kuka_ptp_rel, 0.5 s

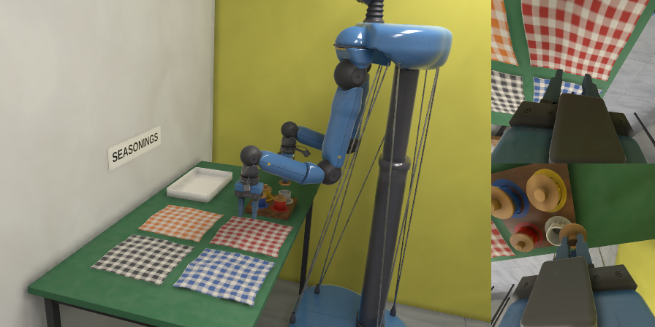R joints -38 -5 116 -1 -111 37, 329 -23 921, 0 -1 -100, 1 -100 1, 16. L joints 34 1 109 0 -111 -124, 376 417 922, 1 0 -100, -100 0 -1, 40. Torso joints 764. Base. Camera -34 1864 1614, 27 -91 -31, -95 -29 4

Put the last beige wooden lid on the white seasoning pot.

R: PTP_REL {A1 -5.96, A2 2.09, A3 -3.56, A4 0.02, A5 1.47, A6 5.97}
R: GRIP(9.5)
